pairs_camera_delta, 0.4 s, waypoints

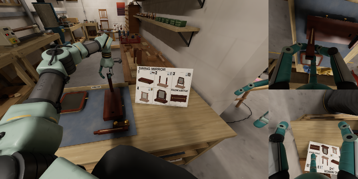R 424 64 308, 0 76 65, -93 -23 28, 142, tips 0 -82 147, 71 41 147, -71 41 147. L -195 -99 710, -10 77 64, 75 48 -46, 29, tips 0 9 145, 19 -15 146, -29 -17 147. Base. Head 21 40. Camera 603, 0 -76 -65

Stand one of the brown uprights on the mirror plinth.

R: position x=+0 y=+0 z=+0 index index_x=+0 index_y=+0 index_z=+0 | L: position x=+0 y=+0 z=+0 grip=+10 thumb thumb_x=+0 thumb_y=+6 thumb_z=+0 index index_x=+5 index_y=-3 index_z=+0 middle middle_x=-5 middle_y=-3 middle_z=+0 | base forward=+0 left=+0 turn_left=+0.0
